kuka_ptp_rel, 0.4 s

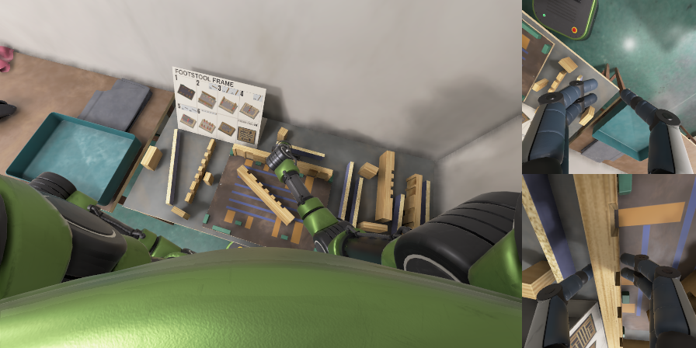R joints -24 2 76 -41 -47 -119, 514 -92 842, 11 -3 -99, -95 29 -11, 31, tips 0 -24 144, 12 24 147, -12 24 146. L joints 59 -13 139 -30 -97 -141, 189 501 1113, 0 0 -100, -32 95 0, 33, tips 0 25 145, 12 -24 147, -12 -24 147. Torso joints 799. Base. Head 0 69. Camera 88 1 1778, 36 0 -93, 0 -100 0

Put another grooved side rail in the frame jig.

R: PTP_REL {A1 -0.01, A2 -0.70, A3 3.13, A4 1.39, A5 -1.87, A6 -2.08}
R: GRIP(36.9)
R: SET_thumb({thumb_x 0.0, thumb_y -4.2, thumb_z 1.2})
R: SET_index({index_x 0.0, index_y 2.2, index_z 0.0})
R: SET_middle({middle_x 0.0, middle_y 3.0, middle_z 0.1})
L: GRIP(32.7)
